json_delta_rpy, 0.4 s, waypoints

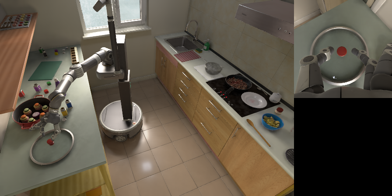R 363 880 117, 29 57 -77, 93 -37 7, 55, tips 0 -40 176, 30 124 158, 0 38 178, -30 124 157. Base. Camera -294 1589 1122, -3 -73 -68, -100 4 0

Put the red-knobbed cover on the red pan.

{"arm": {"position": {"x": 1.2, "y": 2.3, "z": -53.8}, "rotation": {"roll": 0.6, "pitch": 0.4, "yaw": -0.5}, "thumb": {"thumb_x": 0.0, "thumb_y": 0.5, "thumb_z": -0.1}, "index": {"index_x": 0.0, "index_y": 1.2, "index_z": -0.8}, "middle": {"middle_x": 0.0, "middle_y": 0.4, "middle_z": 0.1}, "ring": {"ring_x": 0.0, "ring_y": 0.3, "ring_z": -0.3}}}
